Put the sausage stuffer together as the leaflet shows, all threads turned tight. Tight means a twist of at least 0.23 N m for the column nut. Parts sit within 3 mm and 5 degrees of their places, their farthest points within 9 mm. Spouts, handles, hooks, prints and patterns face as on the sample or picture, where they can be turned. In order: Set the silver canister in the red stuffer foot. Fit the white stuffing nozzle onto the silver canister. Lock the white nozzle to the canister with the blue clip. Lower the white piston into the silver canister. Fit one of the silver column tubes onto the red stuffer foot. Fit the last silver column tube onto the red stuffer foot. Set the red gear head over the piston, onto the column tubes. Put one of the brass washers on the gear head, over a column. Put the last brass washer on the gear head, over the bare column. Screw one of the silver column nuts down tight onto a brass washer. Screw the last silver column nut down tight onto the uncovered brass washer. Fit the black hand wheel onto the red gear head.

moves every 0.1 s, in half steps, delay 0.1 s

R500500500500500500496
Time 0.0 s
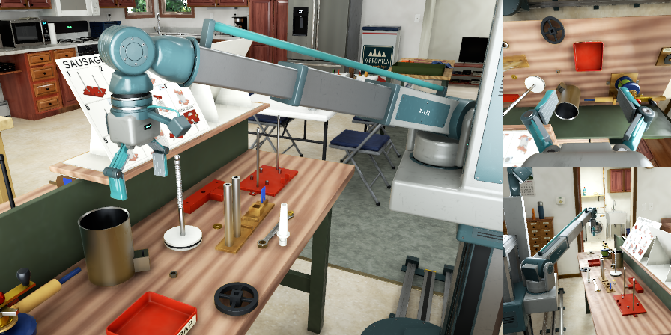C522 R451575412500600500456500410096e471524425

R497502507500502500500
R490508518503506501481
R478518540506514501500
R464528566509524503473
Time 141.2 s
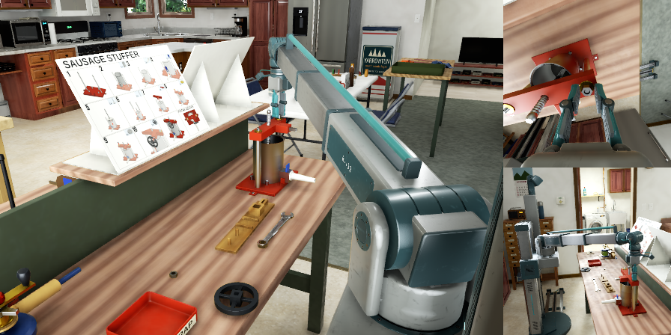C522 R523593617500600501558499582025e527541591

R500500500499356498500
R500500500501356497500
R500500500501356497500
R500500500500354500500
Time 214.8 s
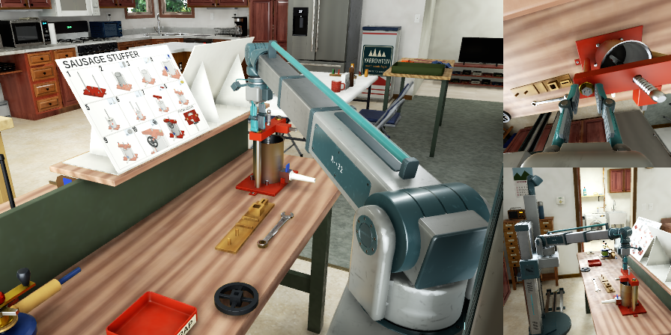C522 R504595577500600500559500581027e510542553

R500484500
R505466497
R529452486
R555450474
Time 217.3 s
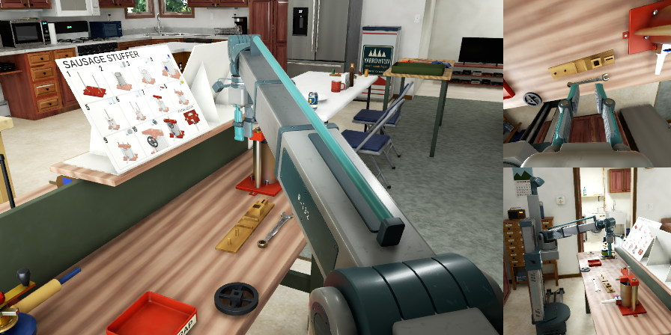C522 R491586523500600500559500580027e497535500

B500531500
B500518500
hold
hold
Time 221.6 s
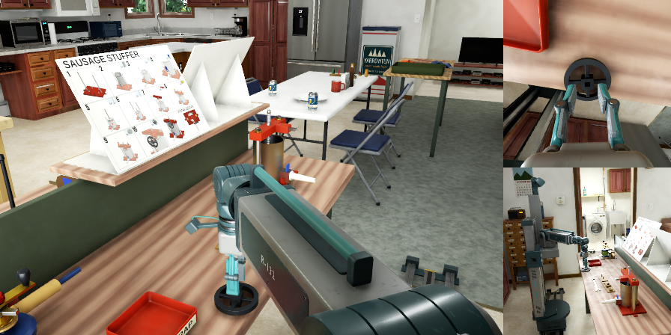C522 R489640431500600500523500597037e498581408

R500524500
hold
hold
hold
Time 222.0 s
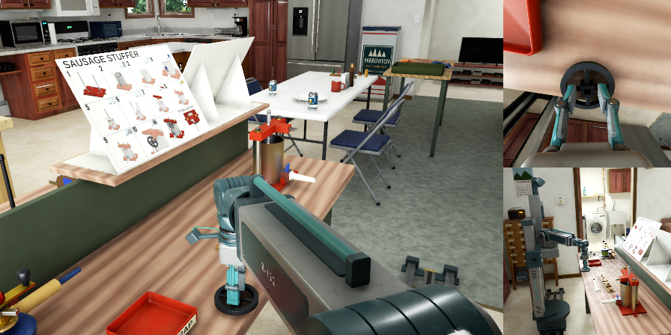C522 R489645431500600500523500597037e498585408

R500500500500500500477
hold
hold
hold
hold
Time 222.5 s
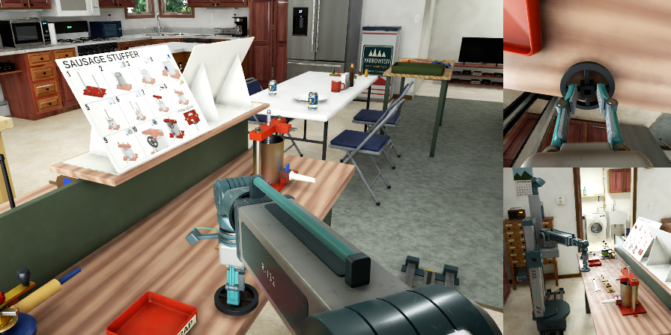C522 R489645431500600500523500597029e498586408

hold
hold
hold
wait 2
R500484500
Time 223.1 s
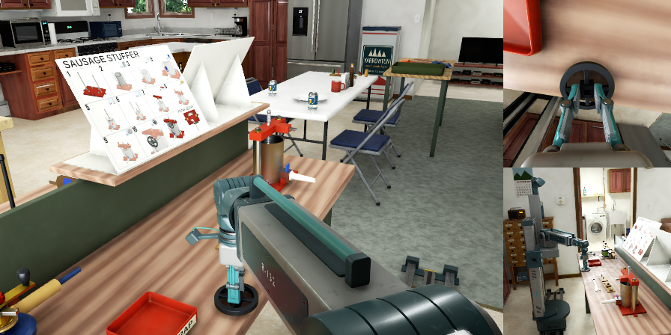C522 R489645431500600500523500597024e498586408

R502466503501500502500
R511442524505502508500
R523428550509504518500
R536426582513506527500
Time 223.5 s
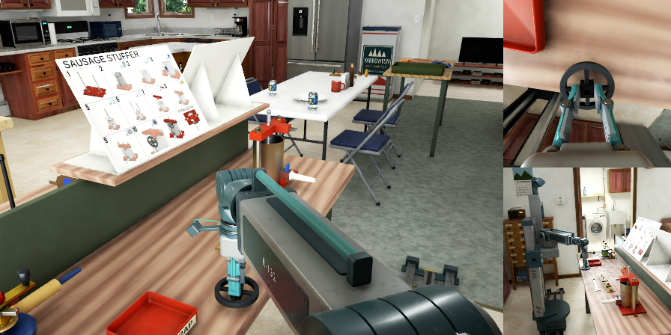C522 R490639433497600501523499597024e499582408

R546432604517506537500
R551442619519506540500
R554448624520506542500
R558454627519506540500
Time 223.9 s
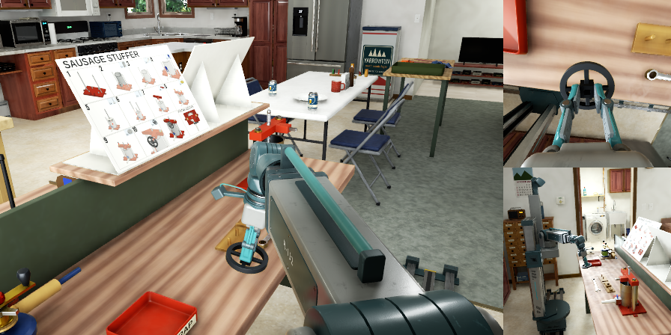C522 R497628449478597510527496596024e511574417

R559458628518506539500
R562464629516506535500
R562468629515506533500
R562472629513504532500
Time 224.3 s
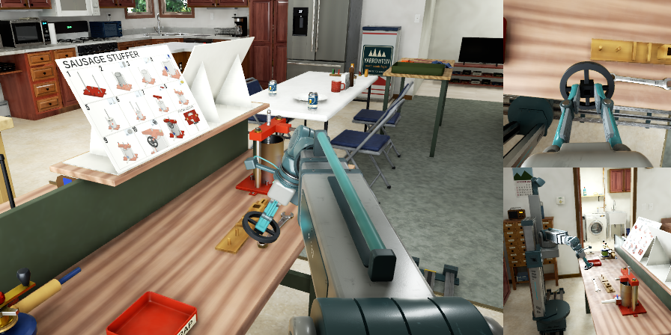C522 R507622470458589520531493595024e528572431

R564474628513504532500
R564476628514504529500
R565478630514504529500
R565480630511504528500
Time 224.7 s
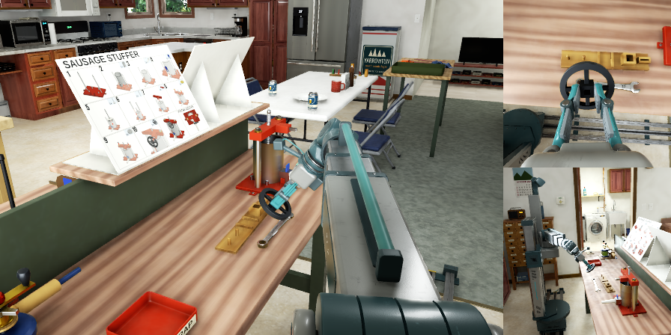C522 R517618490444578527534492594024e544573448

R566480629511504528500
R566480629511504528500
R566480629511504528500
R565482630511504528500
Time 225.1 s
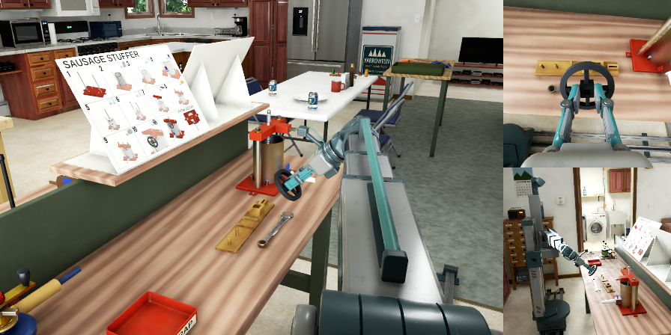C522 R528614511433567533537492592024e559576466

R563482631511504528500
R560480633511502531500
R557478632512502533500
R554478634513502535500
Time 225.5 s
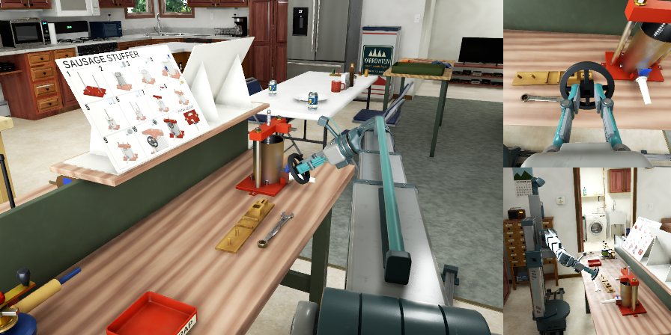C522 R538611533424553537540493591024e573580485

R549480635513504535500
R546478637512504537500
R540476639514504541500
R534476640514502543500
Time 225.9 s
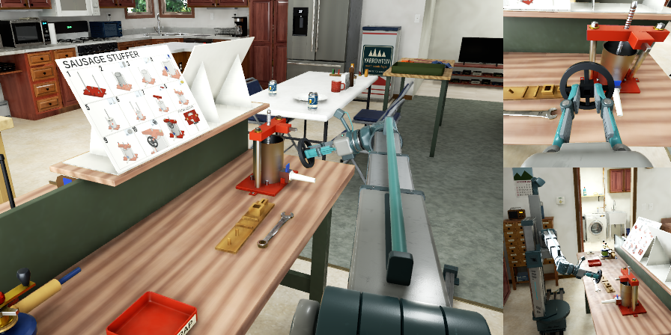C522 R546608555416534541542495590024e585586505

R525476641515502545500
R515478638514502543500
R502478628514502541500
R485486595511502528500
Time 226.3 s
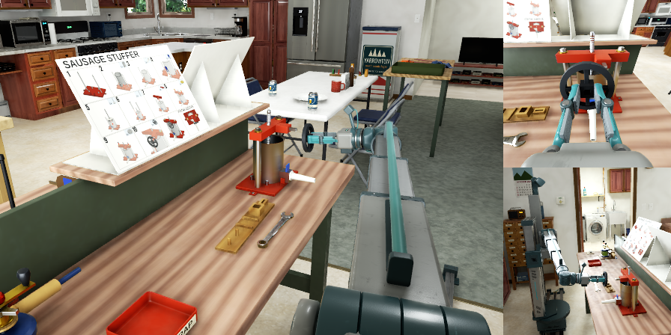C522 R550604577411509544544499590024e593595526

R471492562
R474496529502500506500
hold
hold
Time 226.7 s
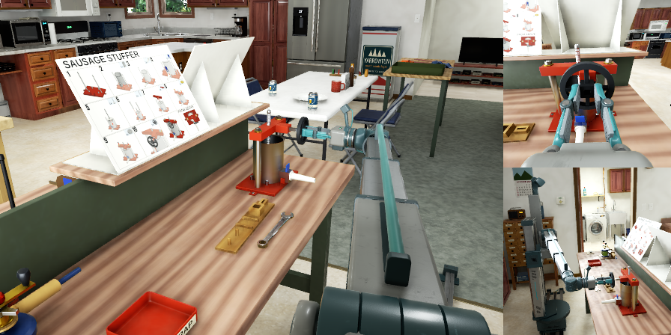C522 R546603588410499544544500590024e591601538

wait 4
R498500501
R495500503
R492500505
R490500507
